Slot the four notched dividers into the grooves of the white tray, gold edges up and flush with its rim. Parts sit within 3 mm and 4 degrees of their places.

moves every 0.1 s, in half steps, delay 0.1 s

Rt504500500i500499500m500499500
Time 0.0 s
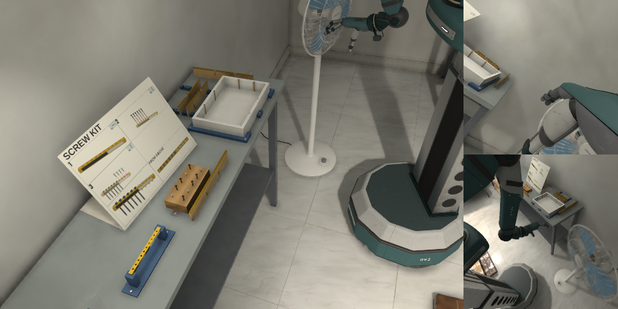C544 R592702613457588522426452548096t515488623i521606624m504606625e612586606

Rt521512500i500498500m500484500
Rt520521502i501485504m500478501
Rt516538502i502478504m499483502
Rt508540498i503478503m499479497
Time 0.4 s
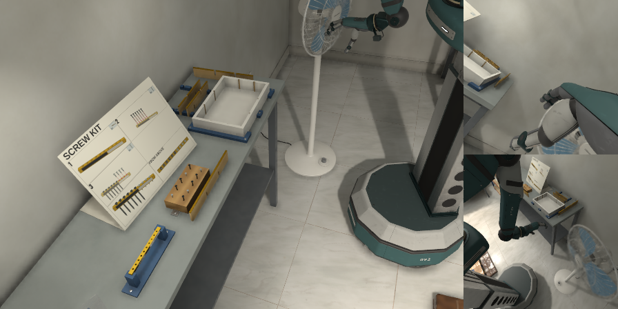C544 R592702613457588522426452548077t533502625i522598626m504590626e612586606

Rt505539494i501478501m500479496
Rt505531491i499478498m501480495
Rt505519493i498478497m501483496
Rt506510495i498479495m501485496
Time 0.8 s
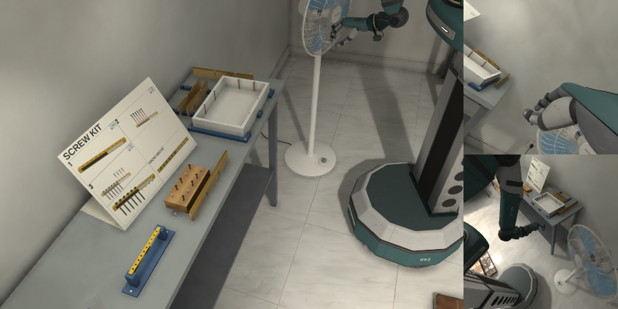C544 R592702613457588522426452548007t541546619i523568628m504567622e612586606

Rt506504497i498481493m500485495
Rt506502498i499486494m501486495
Rt506501498i499491495m501488495
Rt506501498i499494495
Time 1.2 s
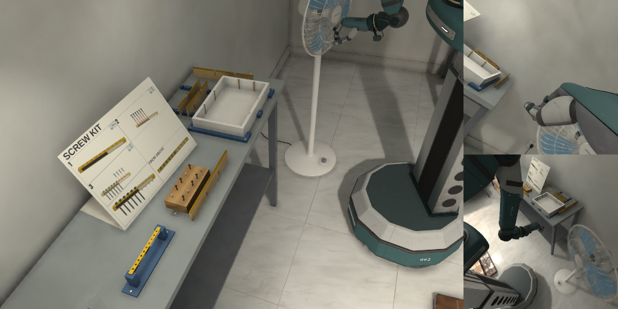C544 R592702613457588522426452548000t548552615i521546620m505549617e612586606

Rt503500499i500498498m499498500
Rt503500498i500498497m499499499
Rt505501498i500499499
Rt506501498m500499499
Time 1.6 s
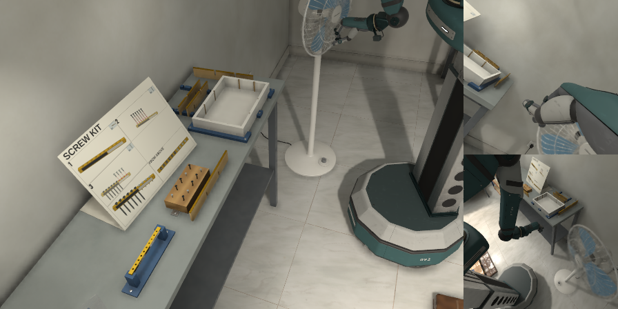C544 R592702613457588522426452548000t553553613i520542616m505544615e612586606

Rt505501498
hold
hold
hold
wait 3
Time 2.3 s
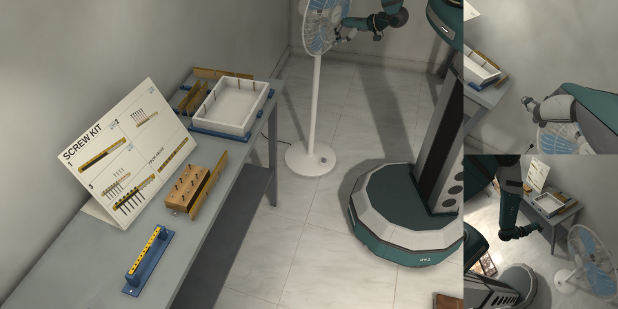C544 R592702613457588522426452548000t559554611i520541616m505543614e612586606

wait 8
B503500500
B510500500
B521500500
B533500500
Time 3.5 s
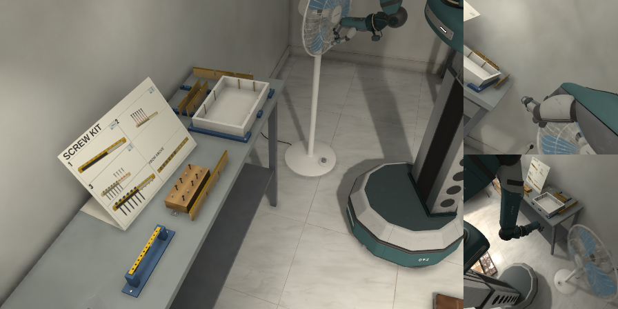C544 R590702613457588522427452548000t559554611i520541616m505543614e610586606

B543500500
B551500500
B557500500
B562500499
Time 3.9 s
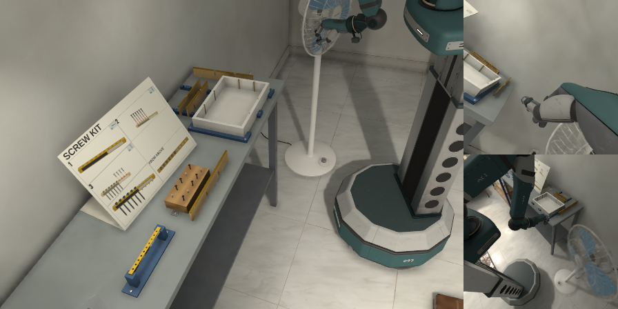C544 R570702612457588522426452548000t559554611i520541616m505543614e593586606

B566500499
B567500500
B565500500
B561500500
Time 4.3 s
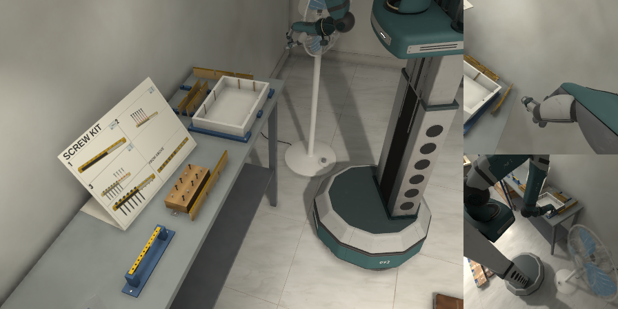C544 R541702612457588522426452548000t559554611i520541616m505543614e565586605

B556500500
B549500500
B540500500
B530500500
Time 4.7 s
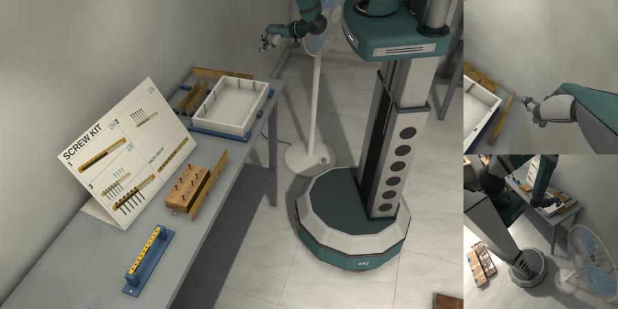C544 R518702611458588522426452548000t559554611i520541616m505543614e540586604

B518500500
B508500499
hold
hold
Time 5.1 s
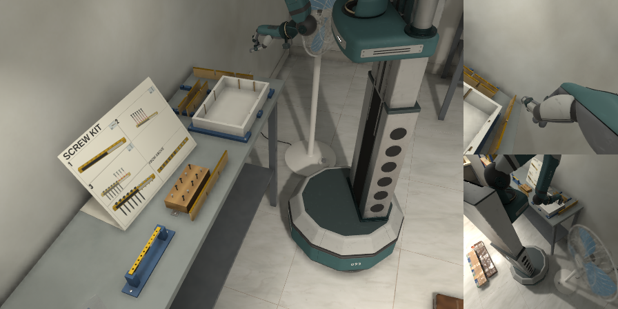C544 R511702611458588522426452548000t559554611i520541616m505543614e531586604

hold
hold
R489504506494500492500
R476506510490500482500
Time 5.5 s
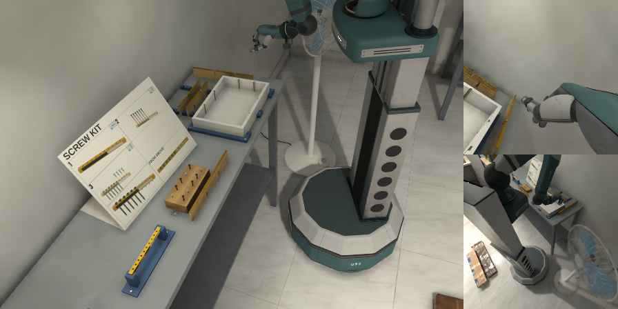C544 R511702611458588522426453548000t559554611i520541616m505543614e531586604

R461510515481498470500
R446514520476498459500
R434516528471498449500
R428516530468498444500
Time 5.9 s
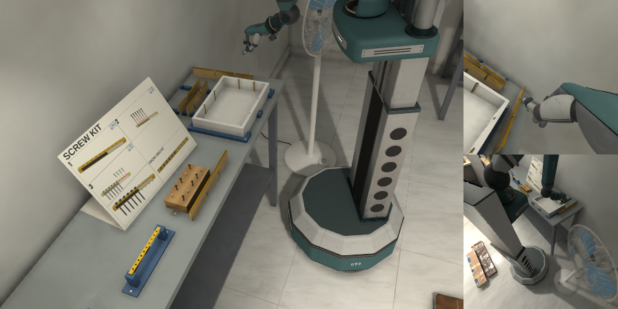C544 R502706615481598507417480552000t559554611i520541616m505543614e537574600

R424518532465498441500
R420520533465498438500
R421528532467498440500
R427538529470498445500
